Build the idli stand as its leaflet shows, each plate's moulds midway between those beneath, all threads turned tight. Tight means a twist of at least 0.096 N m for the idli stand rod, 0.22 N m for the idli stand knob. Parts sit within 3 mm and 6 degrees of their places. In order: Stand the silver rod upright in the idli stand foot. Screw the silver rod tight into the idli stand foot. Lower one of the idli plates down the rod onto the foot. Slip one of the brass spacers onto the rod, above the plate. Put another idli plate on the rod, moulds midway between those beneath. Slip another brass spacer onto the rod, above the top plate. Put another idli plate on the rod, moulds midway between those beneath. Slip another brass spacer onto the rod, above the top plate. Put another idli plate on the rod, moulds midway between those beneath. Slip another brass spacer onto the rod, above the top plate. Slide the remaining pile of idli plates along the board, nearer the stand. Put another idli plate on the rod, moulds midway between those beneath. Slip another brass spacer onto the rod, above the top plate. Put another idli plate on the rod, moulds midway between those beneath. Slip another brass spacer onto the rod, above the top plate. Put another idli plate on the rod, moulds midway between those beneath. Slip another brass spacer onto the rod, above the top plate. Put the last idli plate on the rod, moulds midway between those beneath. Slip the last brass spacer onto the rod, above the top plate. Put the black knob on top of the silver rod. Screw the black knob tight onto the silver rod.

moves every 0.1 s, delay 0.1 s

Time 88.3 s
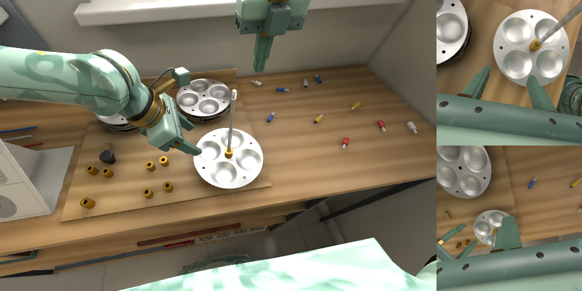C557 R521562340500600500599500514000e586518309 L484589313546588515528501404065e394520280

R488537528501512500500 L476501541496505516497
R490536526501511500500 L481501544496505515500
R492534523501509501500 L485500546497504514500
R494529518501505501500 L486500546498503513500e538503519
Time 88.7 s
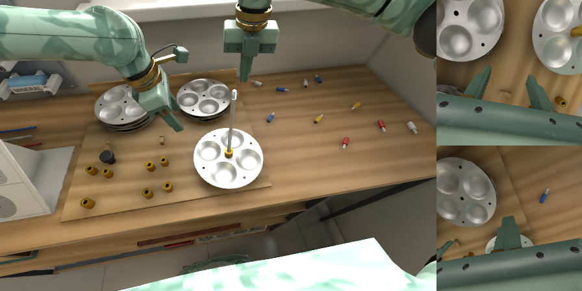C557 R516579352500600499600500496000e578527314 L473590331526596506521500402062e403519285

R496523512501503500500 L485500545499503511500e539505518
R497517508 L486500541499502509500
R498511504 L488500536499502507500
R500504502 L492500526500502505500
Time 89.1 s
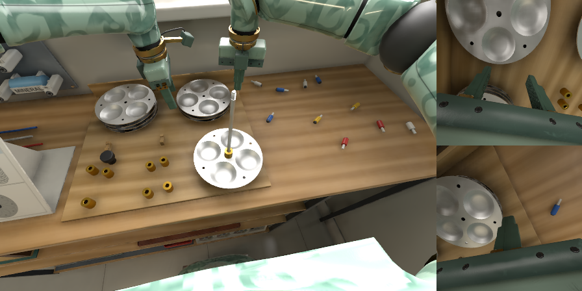C557 R514590358500600499600500490000e572534315 L467591351511599501516500401062e418522292

L495499516501501504500
R500499499 L498499507
hold
L500500500
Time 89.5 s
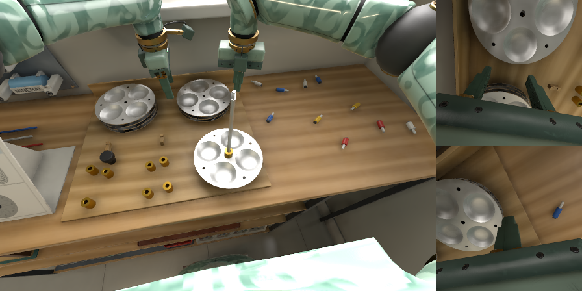C557 R514591359500600500600500490000e572534315 L464591358506600501514500401062e427526295

hold
R500501499 L500501500
R500509499 L501509500
R500517499 L501518500
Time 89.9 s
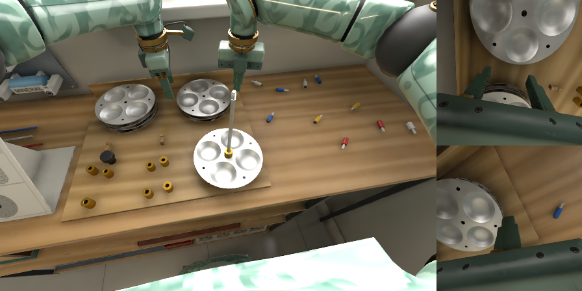C557 R514592359500600500600500490000e572535316 L464592359505600501515500401062e427526295

R500521500 L501522500
R499520500 L501520499
R498513500 L502513499
R497506499 L503506499
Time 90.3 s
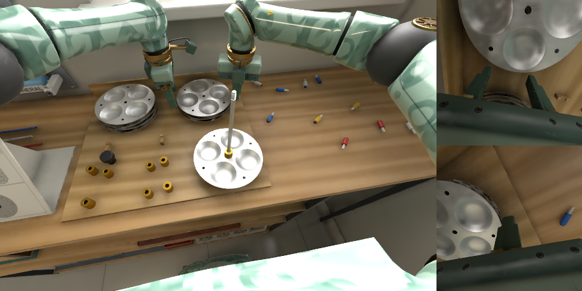C557 R514601359500600500600500491000e572539315 L465601359505600501515500401062e427531296

R495502500 L505502499
R493500500 L506500499
R495499500 L505499499
R495497499 L505498499
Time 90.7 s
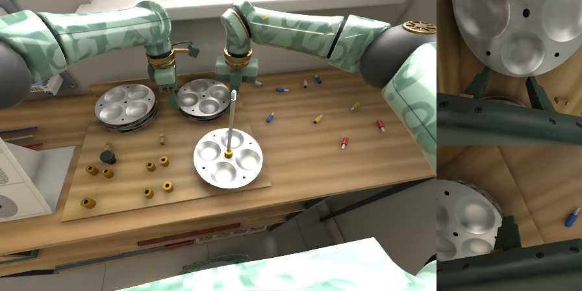C557 R512602359501600500600499490000e570540316 L466602359505600501515500401062e429532296

R496494498 L506494499
R496489497 L506489497
R498480495500498501500 L507480493500499499500e497483498
R499471491500497501500 L509472488500498498500
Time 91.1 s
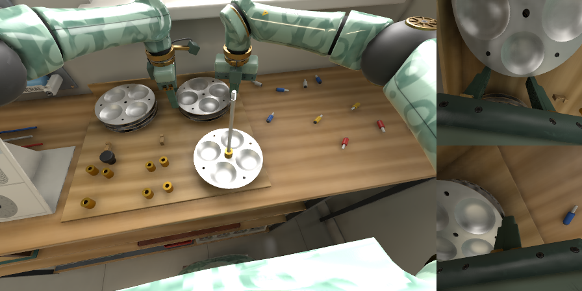C557 R512599359501600500600499490000e570539316 L466599358504600501515500401062e428531296

R501463486500496502500 L511464482500496498500
R502459482500495502500 L512459477500496498500
R503456480499494501500 L513456474500495498500
R503456479499494501500 L514456473499495498500e492465487
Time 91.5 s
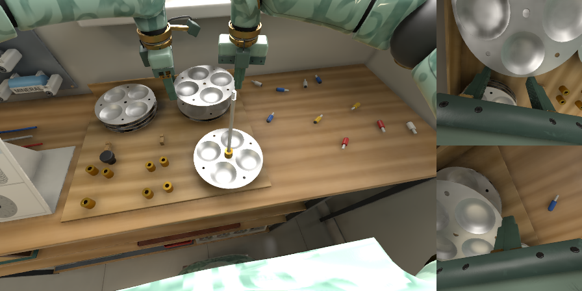C557 R514583354501600501600499496000e575531315 L468583350504600502520501402062e423519293

R503455478499494501500 L514455472499495498500e495464485
R504455478499494501500 L515455471500495498500e496465484
R504454477499494501500 L515455471500494498500
R503457477499494501500 L515457472499495498500
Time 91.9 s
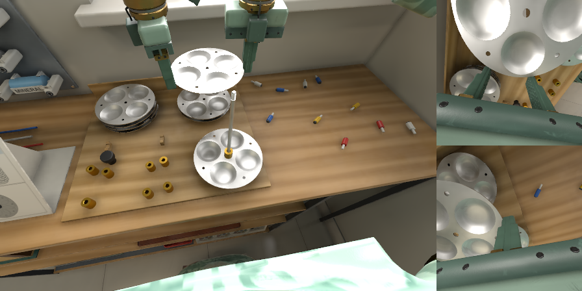C557 R518565346501600501600499503000e580519312 L472565338503600502528501404062e420503287

R503460477499493502500 L515460471499494498500
R504466475499493502500 L516465468500493497500e496480485
R505474471499492501500 L518473463500493497500e494484486
R506483467498491501500 L519482459500492498500e497482484
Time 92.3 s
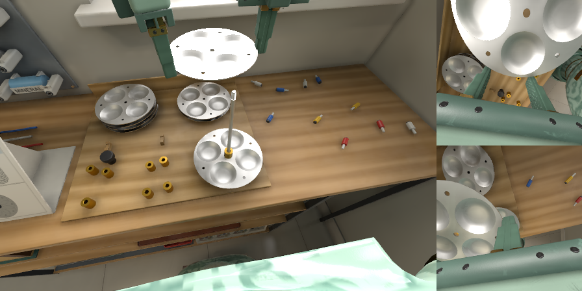C557 R521549337501600501599499512000e585510307 L477549325503600502536501407062e419492279

R507491465498490501500 L521491455500491498500e497485486
R508497463499490501500 L523497453500490498500e498490490
R507499465499490501500 L522499456500491497500e499492492
R505500468498491501500 L519499462500492497500e500495495
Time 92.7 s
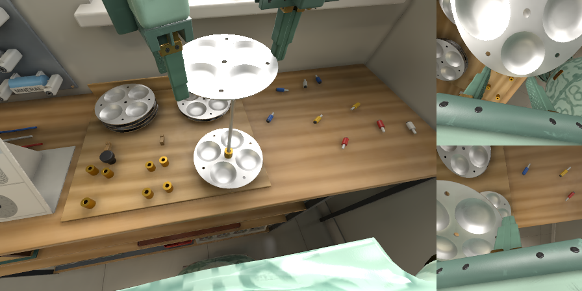C557 R526546323501600502597498525000e592507303 L483546306502600503549501413062e417485273

R502499475498493502500 L515498472500494498500e502496497
R501499482498495502500 L512498482500496498500
R499499489498497501500 L509498492
R497499494 L506498499
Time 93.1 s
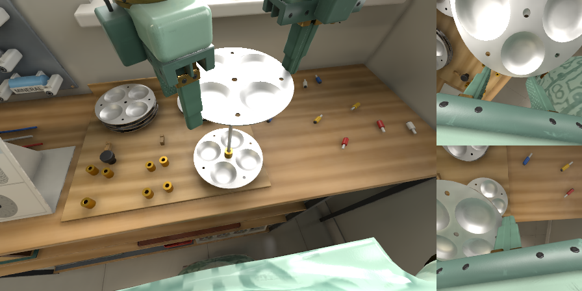C557 R528546315501600501595499533000e597508301 L487546294502600502555500417062e418482271

hold
hold
hold
R496503495 L505503500
R496507494 L505506500
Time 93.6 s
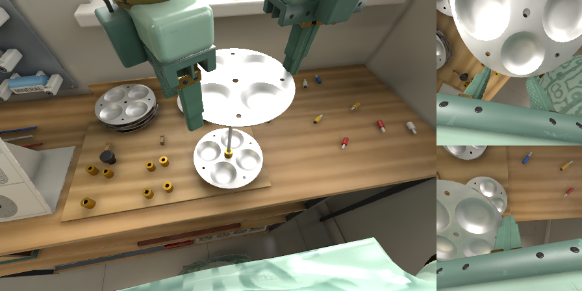C557 R528546315501600501594499533000e597508301 L487546294502600502555500416062e418482270

R496506495 L505505501
R496504496 L505503501
R496505496 L505504501
R496506496 L505505502
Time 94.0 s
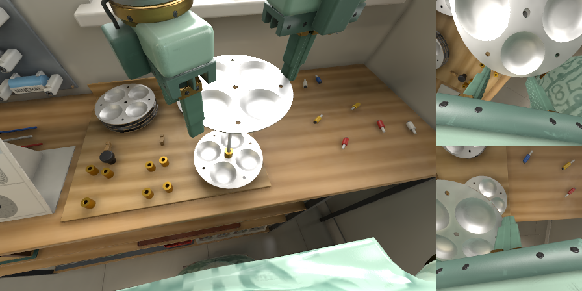C557 R528549314501600501594499533000e598510301 L487549293502600501555500416062e418483271

hold
R496501496
hold
hold
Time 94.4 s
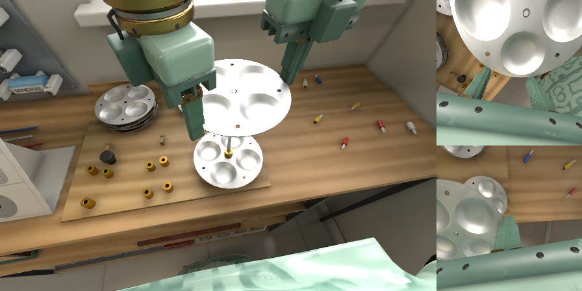C557 R528551314501600501594499533000e598511301 L487551293502600501555500416062e418484272

R496503496 L505502502
R495507497 L505506502
R495508497 L505507502
R496507496 L505506502
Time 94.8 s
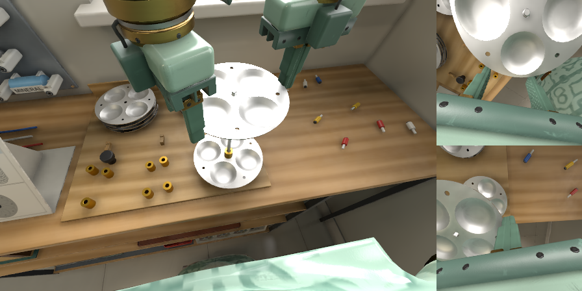C557 R528553314501600501594498533000e598512302 L487553293502600501555500417062e418485273

R496504496 L505503501
hold
hold
L505498502
R496500496 L505500502
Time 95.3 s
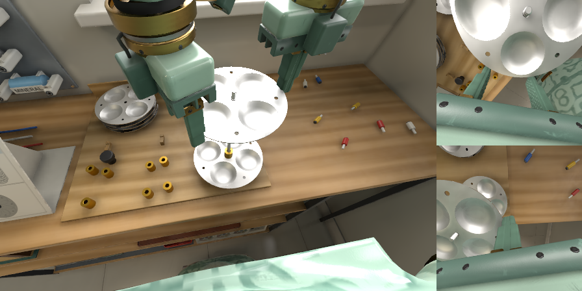C557 R528554314501600501594499533000e598513302 L487555293502600501555500417062e418486274

R496507495499501502500 L504506503502502498500
R497516494499503502500 L503515504502503498500
R497528493499505501500 L503527506501505498500
R498538491499507501500 L502536508501507498500
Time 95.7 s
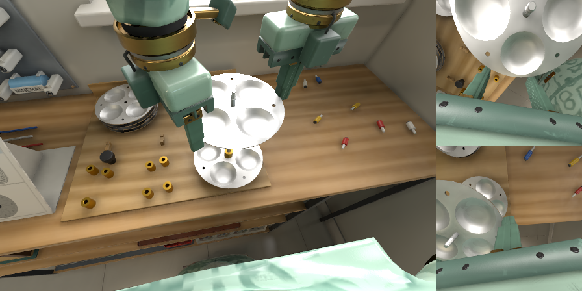C557 R528560314501600501596499529000e599516303 L487560294502600502552500415063e417488275

R497543490499508502500 L502541508501509497500
R497544490499508502500 L502542507501509497500
R497544491499508502500 L503543507501508498500
R497542491500507502500 L503542507501508498500
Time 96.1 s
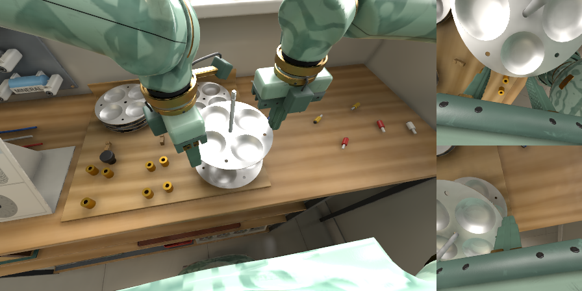C557 R529579310501600500599499516000e601526304 L485579297503600501540500408063e416500283

R496537492500506501500 L503537507501507498500
R495530494500505501500 L504529505501505498497
R495519496 L504517503
R496509497 L505508501502501498503
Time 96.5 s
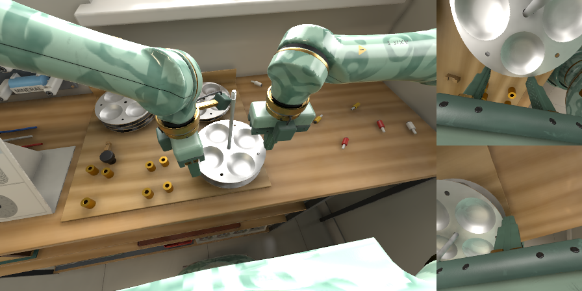C557 R530594308502600500600498507000e601536304 L485594299503600500531500405063e416512289

R499503498 L502502500
R502500499 L499499500
R503499500 L497499500500500498500
hold
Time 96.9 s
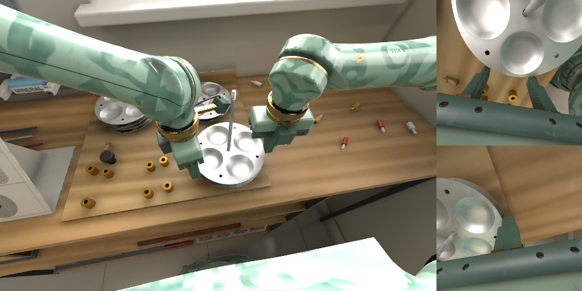C557 R530595308501600500600499507000e602538304 L484596299504600502531500405066e416513289

R500500499
hold
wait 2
R501495500 L496498498
R502489500 L491496496
